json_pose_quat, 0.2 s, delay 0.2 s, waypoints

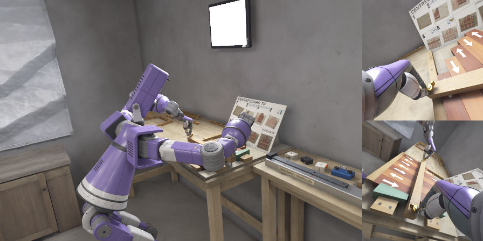R 509 -260 101, -1 3 -100, 21 98 3, 0, tips 14 39 125, 16 57 126, 7 45 64, -10 42 57. L 498 157 99, 2 -1 -100, -96 -27 -2, 0, tips 15 -36 125, 16 -54 126, 7 -45 64, -10 -42 58. Base. Camera -381 -1351 703, 46 84 -28, 86 -51 -10
{"right": {"position": [0.509, -0.260, 0.101], "rotation": [0.004, -0.106, -0.994, -0.015], "gripper": 0.000, "thumb": [0.014, 0.039, 0.125], "index": [0.016, 0.057, 0.126], "middle": [0.007, 0.045, 0.064], "ring": [-0.010, 0.042, 0.057]}, "left": {"position": [0.498, 0.157, 0.099], "rotation": [0.004, -0.797, 0.604, -0.013], "gripper": 0.000, "thumb": [0.015, -0.036, 0.125], "index": [0.016, -0.054, 0.126], "middle": [0.007, -0.045, 0.064], "ring": [-0.010, -0.042, 0.058]}, "base": [0.000, 0.000, 0.000]}

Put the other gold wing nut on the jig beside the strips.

{"right": {"position": [0.511, -0.254, 0.101], "rotation": [0.001, -0.105, -0.994, -0.012], "gripper": 0.016, "thumb": [0.015, 0.021, 0.124], "index": [0.015, 0.070, 0.125], "middle": [0.007, 0.044, 0.069], "ring": [-0.010, 0.041, 0.062]}, "left": {"position": [0.507, 0.161, 0.099], "rotation": [0.002, -0.797, 0.604, -0.010], "gripper": 0.016, "thumb": [0.015, -0.021, 0.124], "index": [0.015, -0.069, 0.126], "middle": [0.007, -0.044, 0.069], "ring": [-0.010, -0.041, 0.062]}}
